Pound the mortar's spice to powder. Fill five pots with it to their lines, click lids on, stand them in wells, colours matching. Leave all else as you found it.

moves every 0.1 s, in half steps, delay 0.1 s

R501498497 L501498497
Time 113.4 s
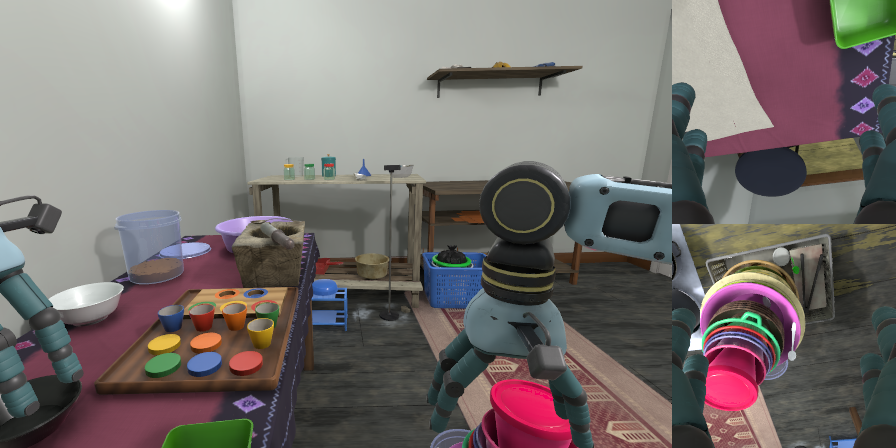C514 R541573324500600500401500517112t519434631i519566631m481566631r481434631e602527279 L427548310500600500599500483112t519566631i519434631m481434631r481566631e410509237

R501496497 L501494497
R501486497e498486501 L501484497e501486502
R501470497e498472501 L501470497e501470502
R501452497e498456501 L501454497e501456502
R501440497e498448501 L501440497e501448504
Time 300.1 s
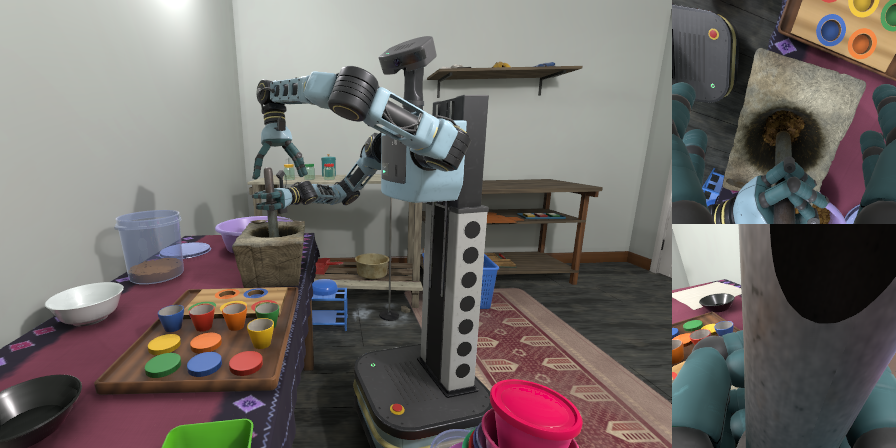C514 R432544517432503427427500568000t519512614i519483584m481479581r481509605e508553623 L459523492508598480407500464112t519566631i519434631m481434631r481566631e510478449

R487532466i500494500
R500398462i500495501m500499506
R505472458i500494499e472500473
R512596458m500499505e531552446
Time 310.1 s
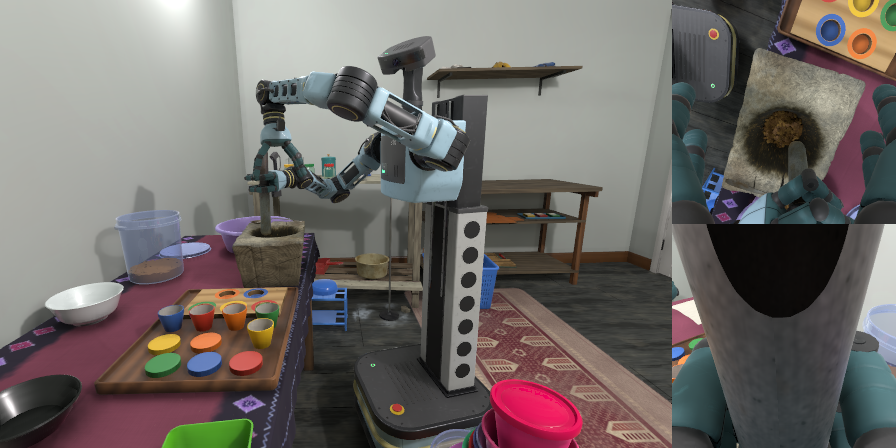C514 R431533510433503426426500567000t519512614i519483584m481480581r481511604e500551617 L459523492508598480407500464112t519566631i519434631m481434631r481566631e510478449

R503594489m500495501e532540483
R503722476m500495500e591602443
R515656470m500494500e564576456
R533452471e474488490
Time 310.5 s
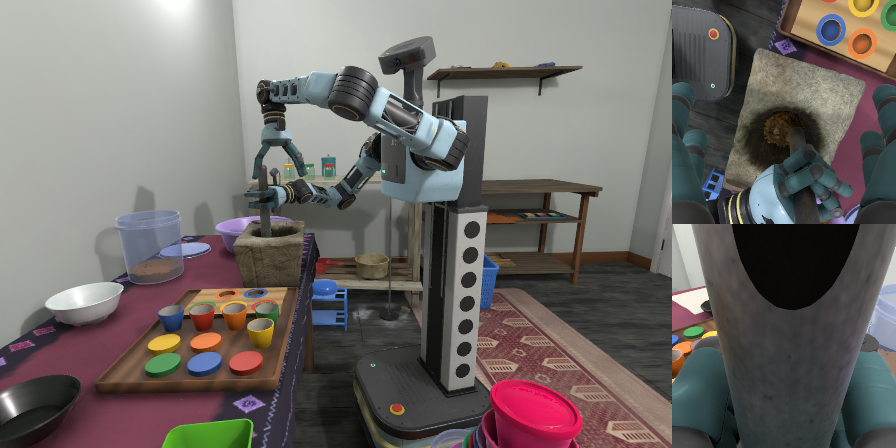C514 R431555507433504426426500567000t519512614i519483584m481480580r481510604e510562611 L460523492507598480407500464112t519566631i519434631m481434631r481566631e510478449

R543428476i500494500e468476506
R544570480i500494499m500495501e550536478
R546584492e554536493
R545422504i500495501m500496502e473472521
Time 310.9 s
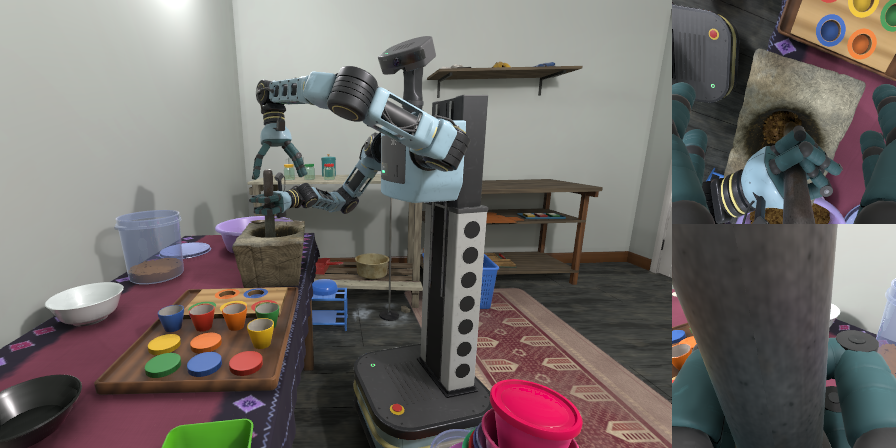C514 R437556504433504426426500567000t519512614i519483584m481479581r481510604e513565610 L460522492507598480407500464112t519566631i519434631m481434631r481566631e510478449

R545422515i500494500m500497504e474468538
R540568519500500500500m500498505e561522514
R536582526i500495501e560518525
R526420534i500496501m500499506e471452547
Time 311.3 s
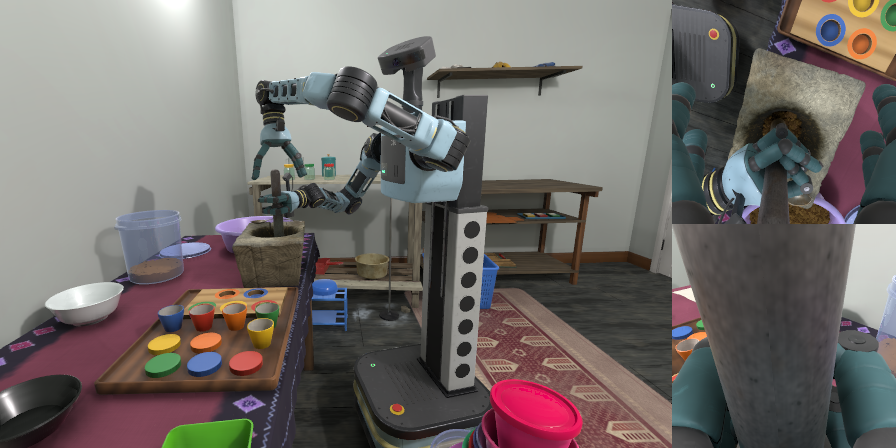C514 R443555507432504427427500568000t519512614i519483584m481479581r481510604e517565613 L460523492508598480407500464112t519566631i519434631m481434631r481566631e510478449

R519418538503500497500e464446558
R508562539e547506523
R506598538e554512523
R494440533m500498505e464446543
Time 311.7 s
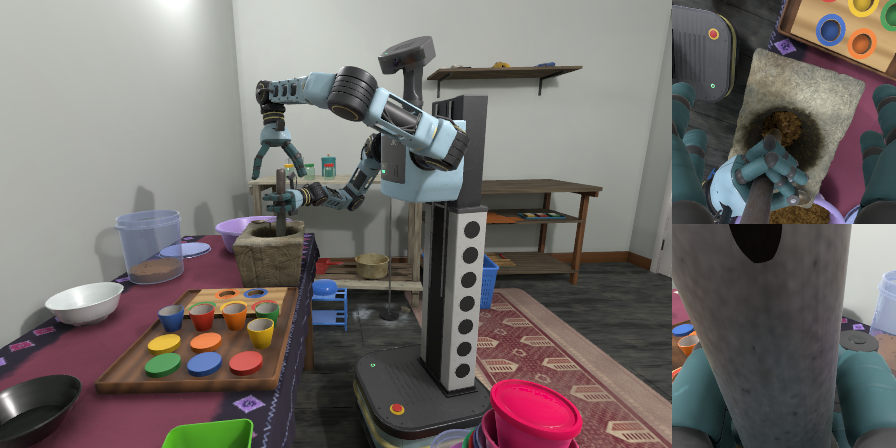C514 R444555513433503426426500567000t519512614i519483584m481480582r481510605e520563619 L460523492508598480407500464112t519566631i519434631m481434631r481566631e510478449

R483406533m500498505e433426553
R471544533r500509488e502492514
R474608523507500496500m500498505r500508488e530520497
R476492510m500498504e468472512
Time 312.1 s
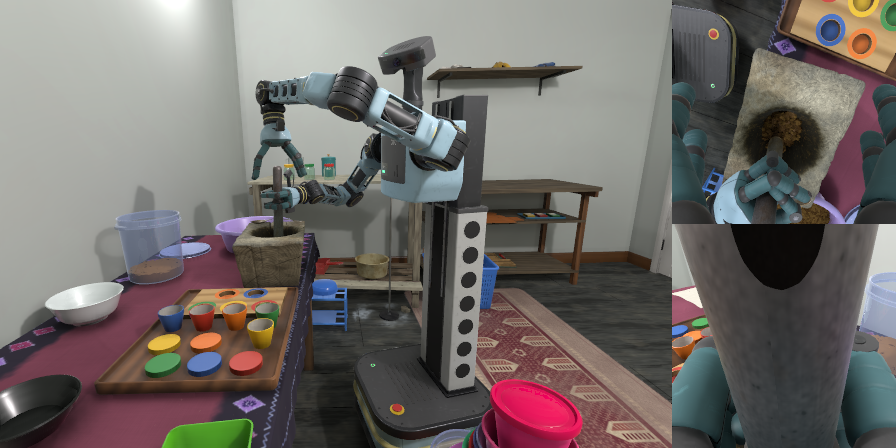C514 R439555518432503426426501568000t519512614i519483584m481480582r481510605e518560622 L459523492508598480407500464112t519566631i519434631m481434631r481566631e510478449

R477376501i500494499m500498504e407414532
R466478498m500498505r500509488e453472505
R467608494m500498505r500509488e516534463
R476546483i500495501e486510475
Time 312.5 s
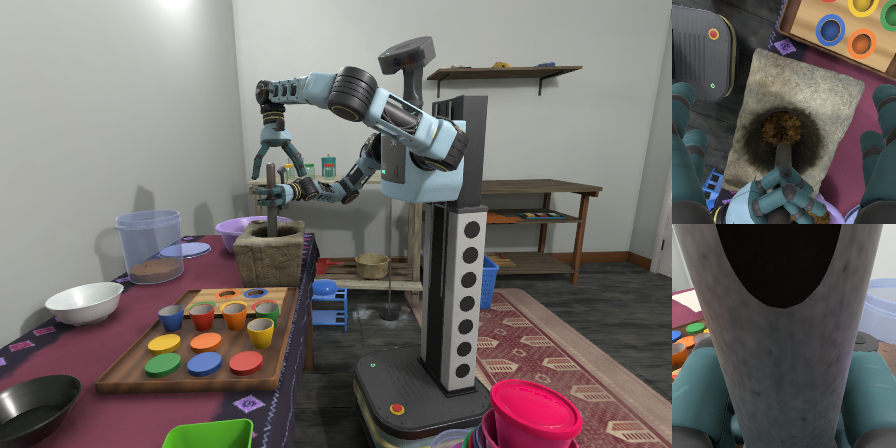C514 R433552517432504427427501568000t519512614i519483584m481479581r481510605e512557622 L459523492508598480407500464112t519566631i519434631m481434631r481566631e510478449

R485386473i500494500e420440499
R492410469i500494499e434460496
R493546466e502528461
R500656468i500494500e552576439
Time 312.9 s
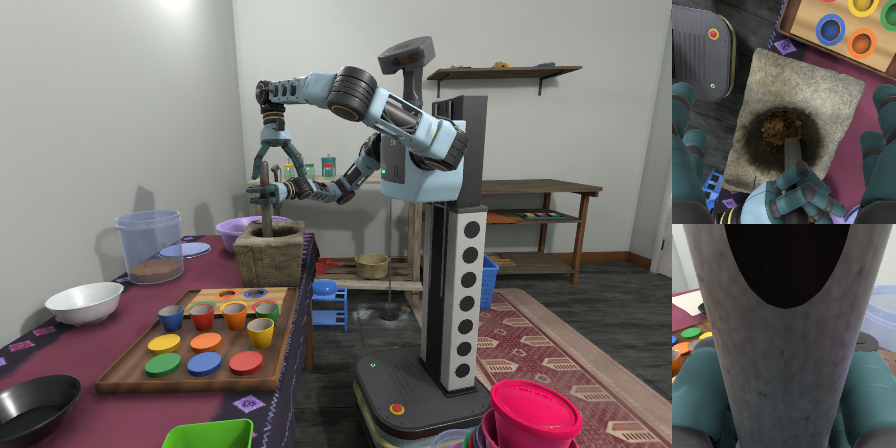C514 R430547513432504427427500568000t519512614i519483584m481480581r481510605e506556619 L459523492508598480407500464112t519566631i519434631m481434631r481566631e510478449

R506516467i500495501e493514471
R521376466e430450499
R524460463i500494499m500498505e477494486
R531590465e546550460
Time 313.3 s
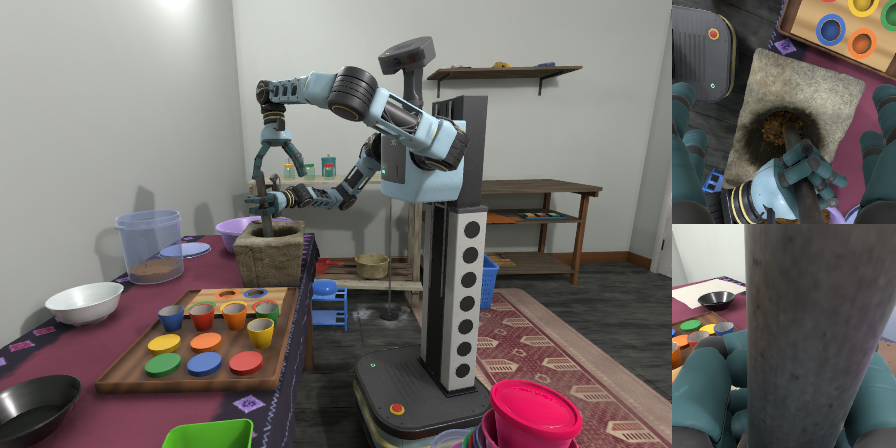C514 R431545507432504427427500568000t519512614i519483584m481480581r481510604e505557614 L459523492508598480407500464112t519566631i519434631m481434631r481566631e510478449

R538530475i500494500e516522484
R546396485e458464512
R544474494i500494499m500498505r500508488e502494512
R546596500e571540492
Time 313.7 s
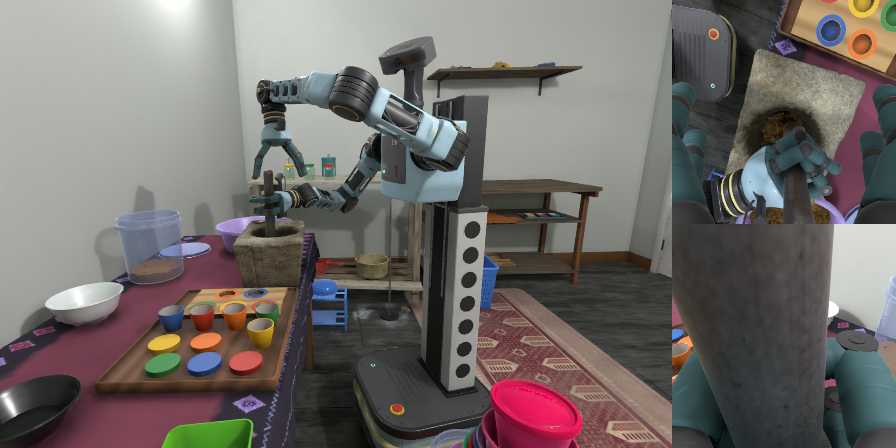C514 R437545504432504427427500568000t519512614i519483584m481480581r481510604e506560612 L459523492508598480407500464112t519566631i519434631m481434631r481566631e510478449

R544530511i500495501e531510517
R541390523e459450543
R533464529m500497504e499476542
R531600530e574526516
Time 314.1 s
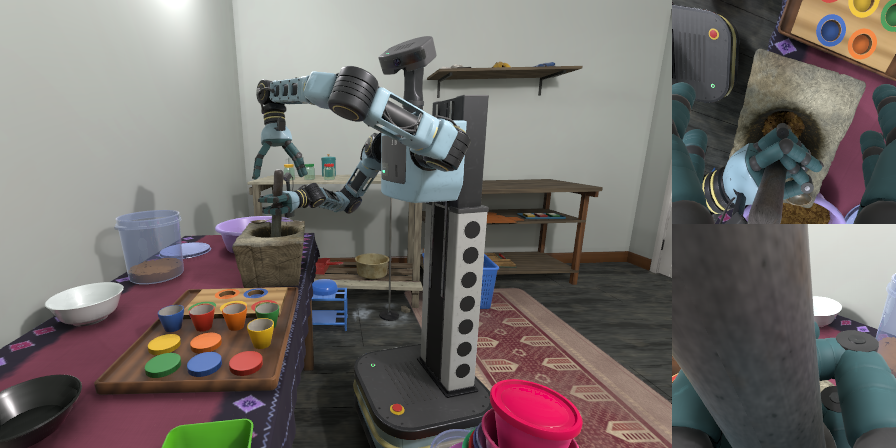C514 R442545507432504427427500568000t519512614i519483584m481480581r481510604e510560616 L459523492508598481407500464112t519566631i519434631m481434631r481566631e510478449

R519544534i500496501m500497503e534498535
R510392537e446430555
R496450541m500496503e472452551
R493594538m500496502e554516510
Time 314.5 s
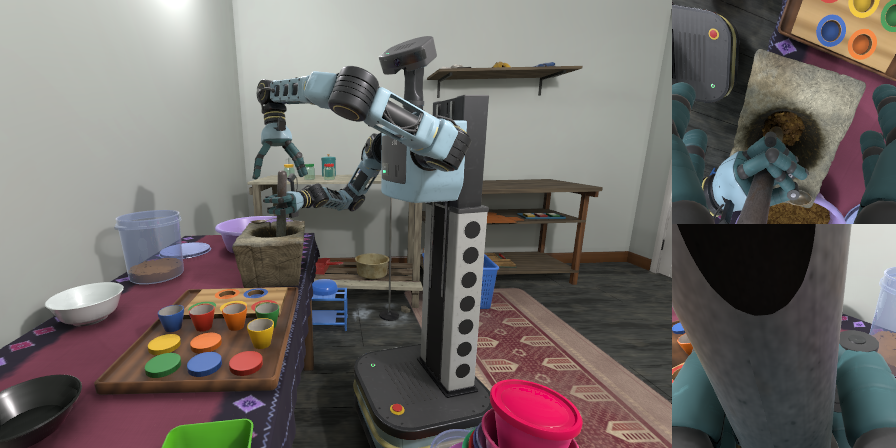C514 R444545513432504427427500568000t519512614i519483584m481480581r481510604e513557621 L459523492508598481407500464112t519566631i519434631m481434631r481566631e510478449

R490576533e531504517
R483410524e438426541
R473412521i500495500m500496502r500509488e429428542
R464560520i500494499e504506494
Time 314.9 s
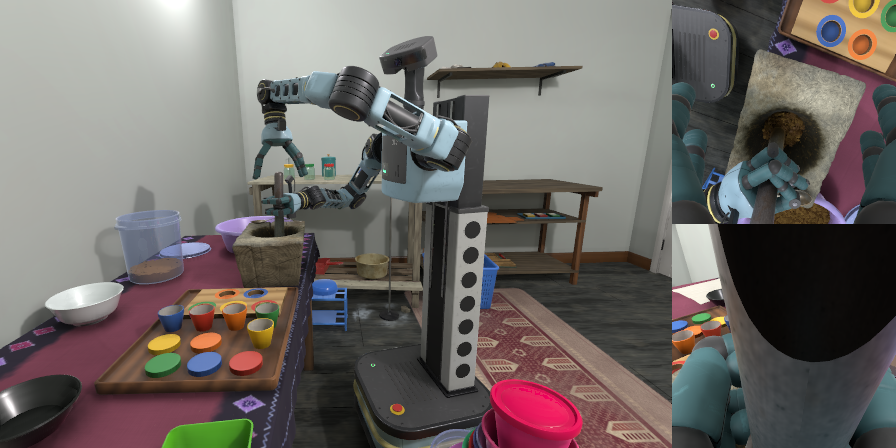C514 R440545517432503427427500568000t519512614i519483584m481479581r481510604e513555625 L459523491508598481407500464112t519566631i519434631m481434631r481566631e510478449

R471604509m500497503r500508488e520526483
R474468498i500494500m500497504e453466505
R480332492i500494499m500498505r500509488e395404525
R487326494m500499506r500509488e402404527
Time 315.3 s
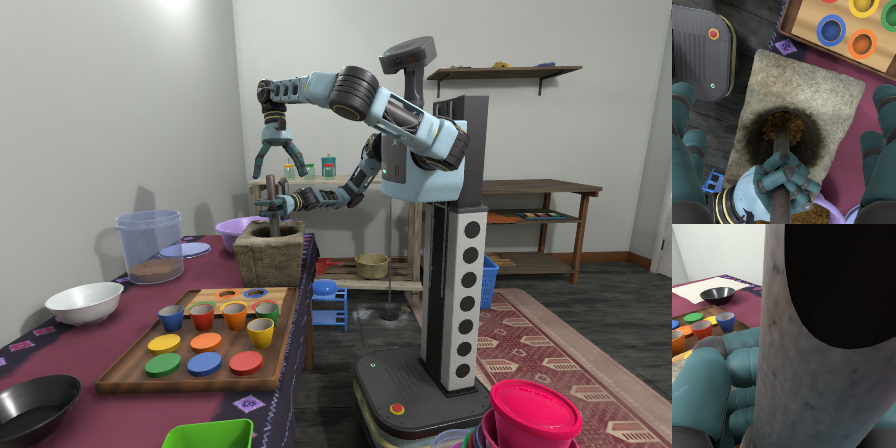C514 R434546517432503427427501568000t519512614i519483584m481479581r481509605e510554623 L460523492507598480407500464112t519566631i519434631m481434631r481566631e510478449

R503394497m500500507r500509488e440432517
R510456497508498498500i500495501m500500508e473468509
R510480497i500496501m500501508e487484504
Re489488504
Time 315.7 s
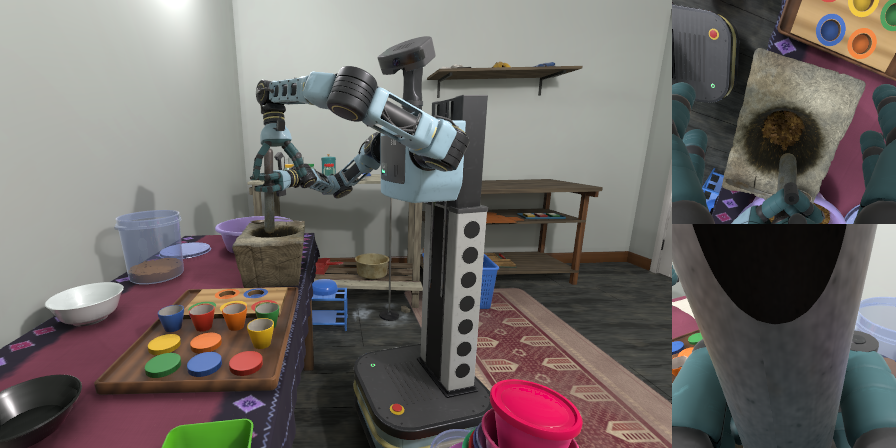C514 R434533517432504427426500568000t519512614i519483584m481479581r481510604e503547625 L460522492507598480407500464112t519566631i519434631m481434631r481566631e510478449

Re490490503
Rm500500507r500508488e491488505
Re491488505
Rm500499506r500508488e491488505
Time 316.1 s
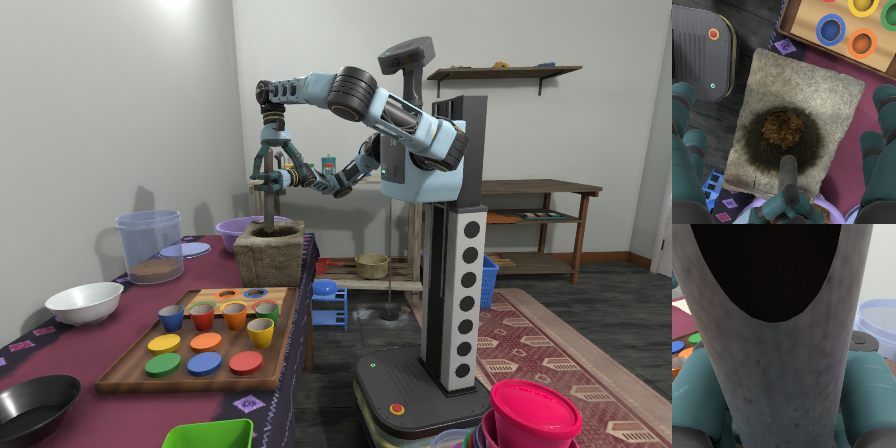C514 R434533517433504426426500568000t519512614i519483584m481480581r481510604e503547625 L459523492508598480407500464112t519566631i519434631m481434631r481566631e510478449

R504504499e494494502
R491606492503500497500m500498505e533550479
R480726483e580610436
R484644471m500497504e535568451
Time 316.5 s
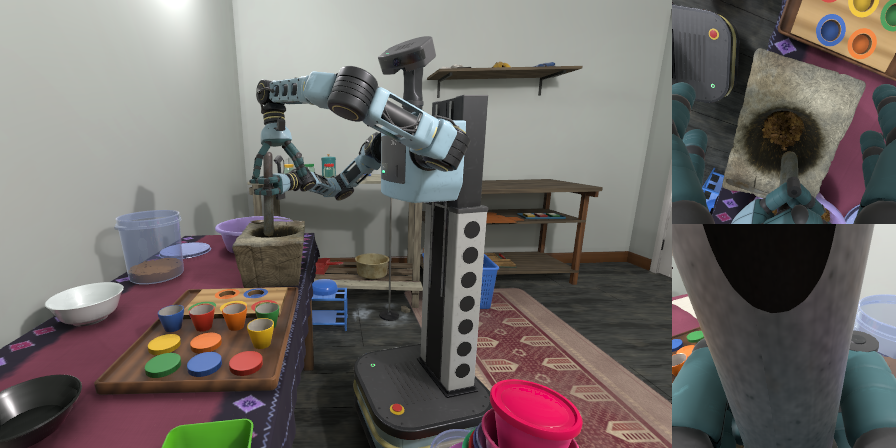C514 R432546516433504426426500567000t519512614i519483584m481480581r481511604e508555621 L460522492507598480407500464112t519566631i519434631m481434631r481566631e510478449

R497444463e445468484
R504426461i500494499e437460493
R505572458m500497503e514536451
R517588461e523542459
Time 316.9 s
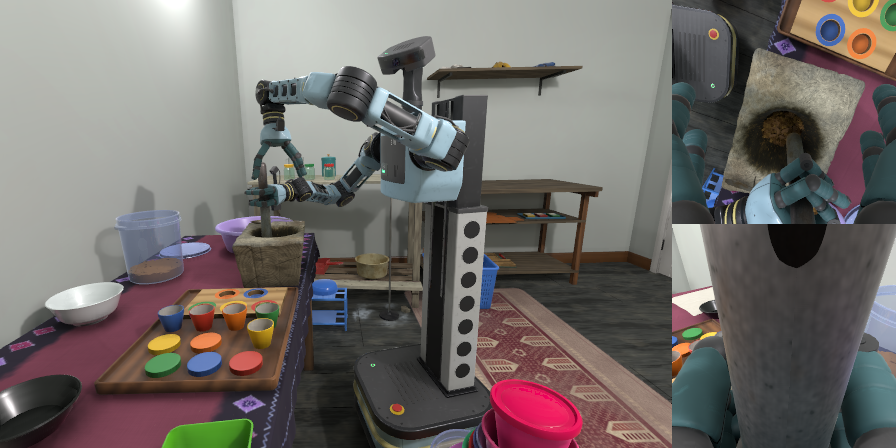C514 R430549510432504426426500568000t519512614i519483584m481480581r481510604e506557616 L460523492507598480407500464112t519566631i519434631m481434631r481566631e510478449

R527426466i500495501e455472489
R535422472i500494499m500497504r500508488e459472503
R538568473m500498505e543542471
R545584483e549542484
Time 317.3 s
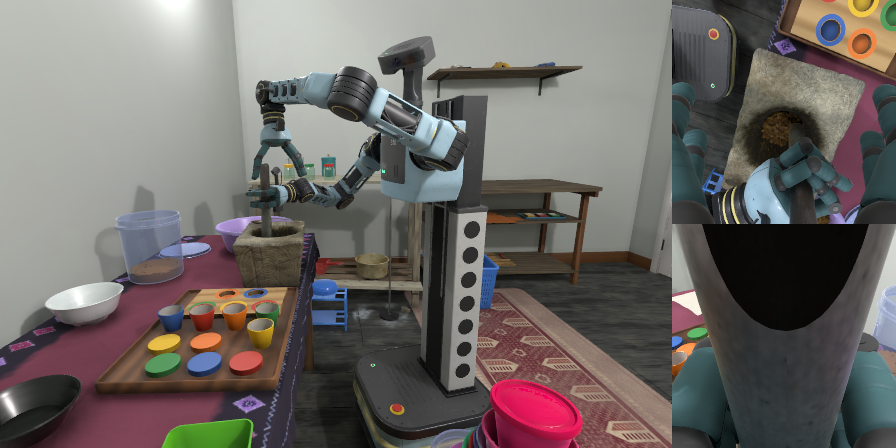C514 R434549505432505426426500568000t519512614i519483584m481480581r481511604e506560612 L459523492508598480407500464112t519566631i519434631m481434631r481566631e510478449

R547422495i500495501m500497504e473472513
R547424508e474466531
R542564512i500496501m500497503e559526506
R542582520e559524519
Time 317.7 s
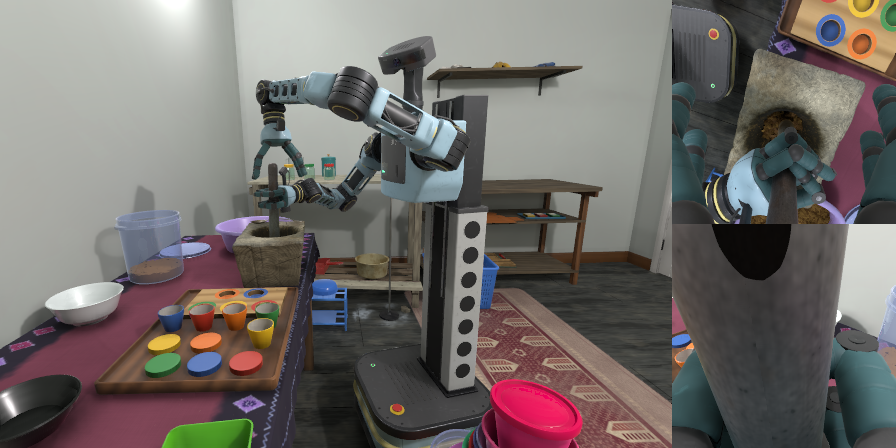C514 R440549505432505427426500568000t519512614i519483584m481480581r481511604e510561613 L459523492508598481407500464112t519566631i519434631m481434631r481566631e510478449

R533420529m500496503e472454543
R526416536m500496502e465446555
R516562537e552510523
R512598538e560516525
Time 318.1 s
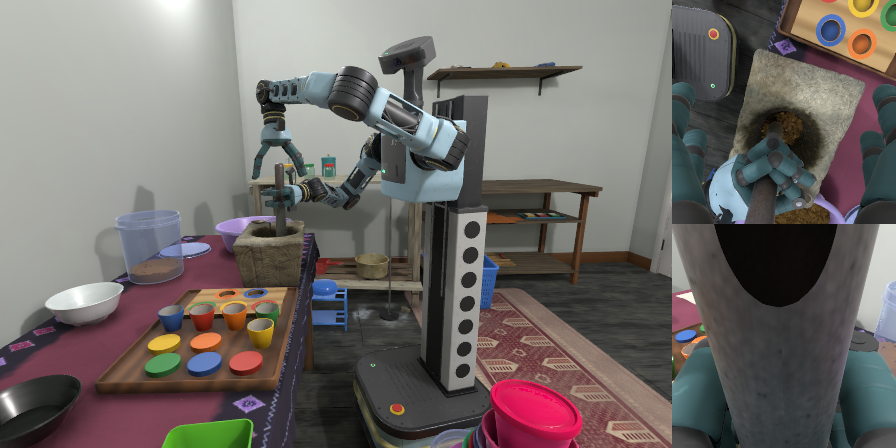C514 R444548510432504426426500568000t519512614i519483584m481480581r481510604e513560619 L459523492508598481407500464112t519566631i519434631m481434631r481566631e510478449

R499444536e469446546
R491400537m500496502e438422556
R478532536r500509488e509490520
R480618530e549528497
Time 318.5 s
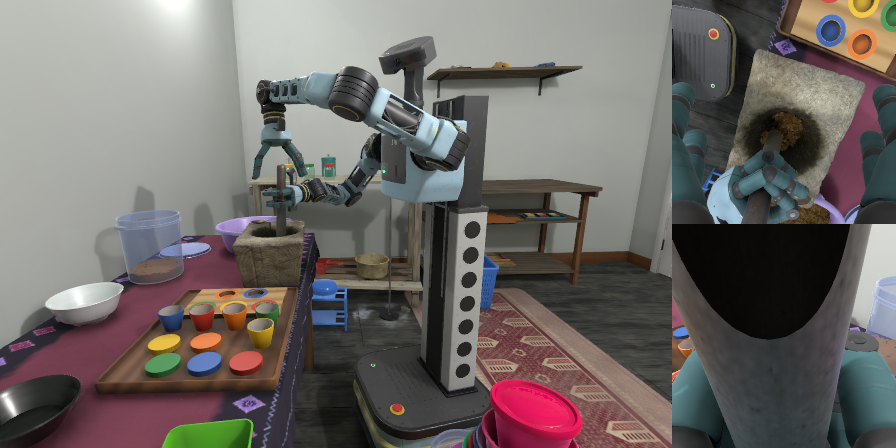C514 R442547515433504426426500567000t519512614i519483584m481479581r481510605e513556624 L459523492508598480407500464112t519566631i519434631m481434631r481566631e510478449

R478506517m500497503e484476516
R478376511m500497504r500509488e411406537
R466466507r500509488e450462514
R465604503r500509488e524540465
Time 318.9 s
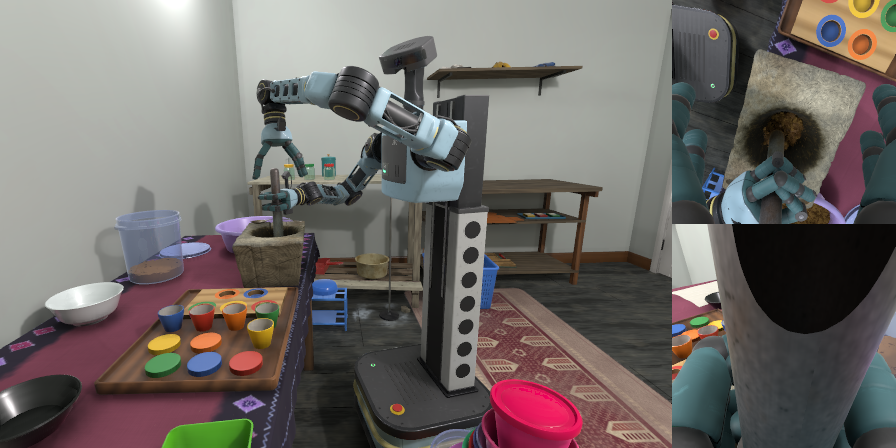C514 R437544518432504426426500568000t519512614i519483584m481479581r481509605e510552625 L459523492508598481407500464112t519566631i519434631m481434631r481566631e510478449

R474560490m500498504e502526472
R481396479m500498505e431452495
R482434470i500494499e442472489
R480584464m500499505e514546445
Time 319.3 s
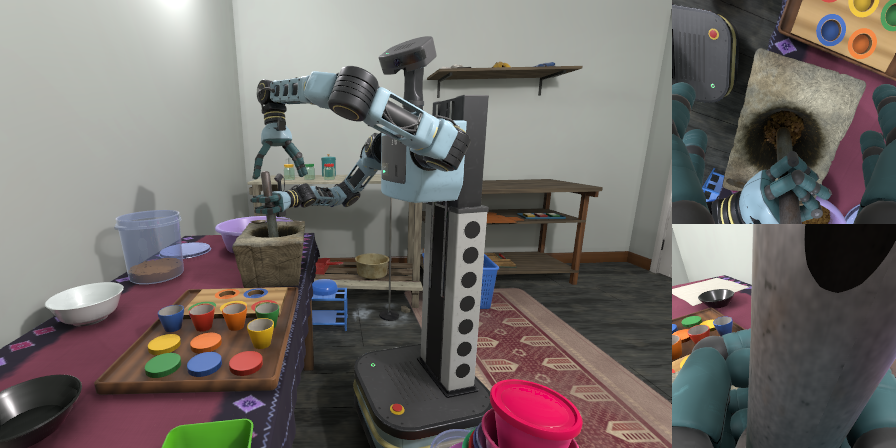C514 R432544515432504426426500568000t519512614i519483584m481479581r481509605e507554621 L459523492508598480407500464112t519566631i519434631m481434631r481566631e510478449

R494576462i500494500e509540455
R509416462i500495501m500499506e443466485
R519430460i500494499m500498505r500509488e455476489
R521576460e531544454
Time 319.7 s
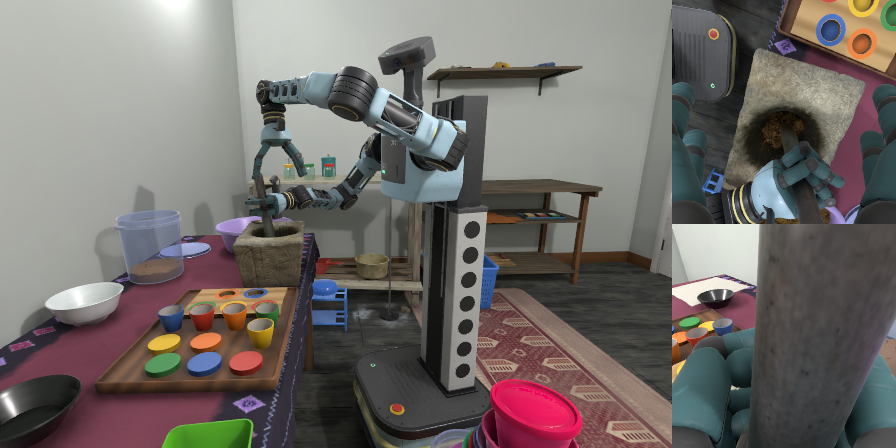C514 R430544509432503426426500568000t519512614i519483584m481480581r481510605e504556615 L459523492508598480407500464112t519566631i519434631m481434631r481566631e510478449

R531574467i500494500e530540469
R537416478i500495501m500498504e460472498
R543432484i500494499m500498505r500508488e474478510
R544578486e559542481
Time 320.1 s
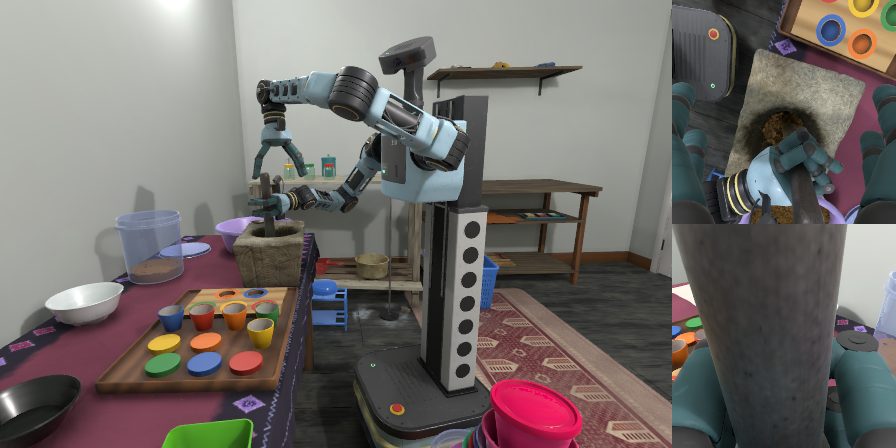C514 R435544505432504426426500568000t519512614i519483584m481480581r481510604e505559612 L459523492508598480407500464112t519566631i519434631m481434631r481566631e510478449

R547572497i500494500e551532501
R545410511i500495501m500497504e469464529
R541434523i500496501m500497503e480466542
R535578524502500499500e566522515
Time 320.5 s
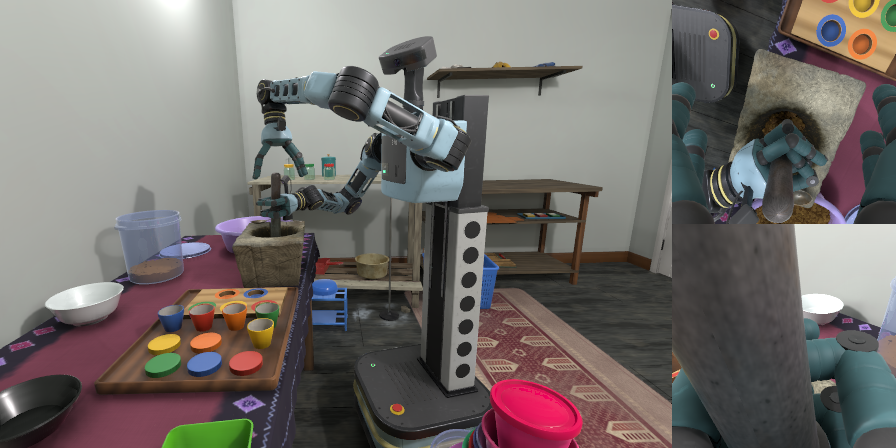C514 R441544505432504426426500568000t519512614i519483584m481480581r481510604e509560614 L460523492508598481407500464112t519566631i519434631m481434631r481566631e510478449

R531572530m500496503e553512529
R522410535i500495501m500496502e462444552
R511424541i500496501e466446557
R503574541e550510519
